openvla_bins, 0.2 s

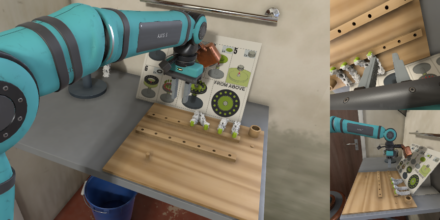R 48 -43 816, -7 82 56, -86 -34 39, 30. Camera 545, 7 -83 -56

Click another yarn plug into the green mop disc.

144 151 129 130 114 120 69
